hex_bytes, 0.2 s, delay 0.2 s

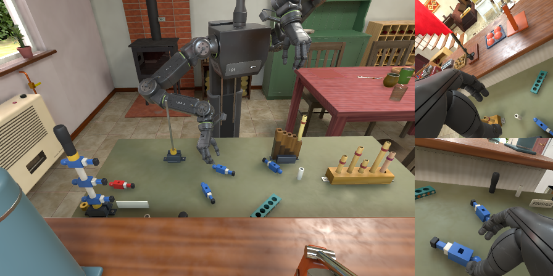R 15 578 681, 41 88 -23, -49 0 -87, 43, tips 13 12 104, 20 67 106, 5 67 105, -8 33 56, -18 33 50. L 263 214 711, 0 100 0, -32 0 95, 45, tips 13 -11 104, 20 -68 105, 5 -68 105, -8 -34 56, -18 -33 50. Base. Camera 643, -1 58 82, 100 3 0

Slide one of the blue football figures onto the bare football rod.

8068038BC8008008008B67FE83C8008007CB8008007CB80080080080080080080080080080080080080071C800800800800800800800800800800800800800800800800800800
